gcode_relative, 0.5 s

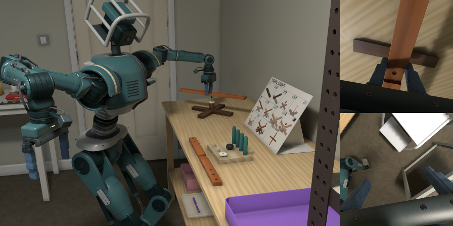R 196 -670 275, 0 0 -100, 0 -100 0, 110. L 260 694 127, 1 0 -100, 27 96 0, 36. Base. Camera 781 -1296 659, -35 89 -31, 93 36 -3

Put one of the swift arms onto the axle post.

T2 G91 G1 X4.0 Y3.9 Z-3.5 A0.0 B0.0 C0.0 S0.0
